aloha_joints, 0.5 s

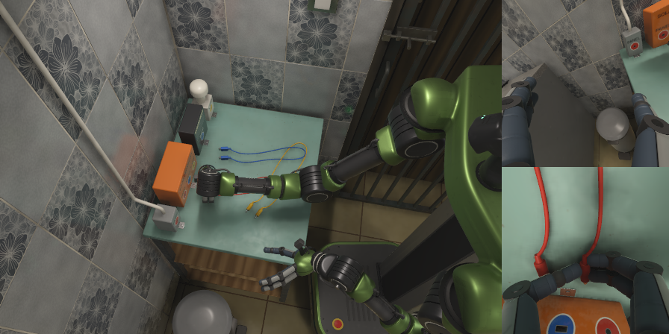R joints -2 31 73 -40 -94 -96, 678 -265 780, 12 1 -99, -8 100 0, 5, tips 0 -12 128, 12 10 130, -12 10 130. L joints -35 -20 143 0 -65 72, 467 54 951, 97 7 -25, -8 -83 -55, 126, tips 0 75 145, 12 -74 147, -12 -74 147. Torso joints 518. Base. Camera 487 353 2156, 2 -46 -89, -100 0 -2
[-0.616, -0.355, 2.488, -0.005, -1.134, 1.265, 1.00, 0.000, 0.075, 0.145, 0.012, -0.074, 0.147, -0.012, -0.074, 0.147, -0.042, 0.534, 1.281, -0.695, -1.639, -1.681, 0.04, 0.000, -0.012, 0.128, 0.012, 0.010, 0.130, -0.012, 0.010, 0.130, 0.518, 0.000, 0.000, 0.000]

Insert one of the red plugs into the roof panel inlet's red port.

[-0.617, -0.356, 2.489, -0.006, -1.134, 1.265, 1.00, 0.000, 0.075, 0.145, 0.012, -0.074, 0.147, -0.012, -0.074, 0.147, -0.057, 0.504, 1.420, -0.666, -1.689, -1.666, 0.00, 0.000, -0.005, 0.123, 0.012, 0.005, 0.127, -0.012, 0.003, 0.126, 0.518, 0.000, 0.000, 0.000]
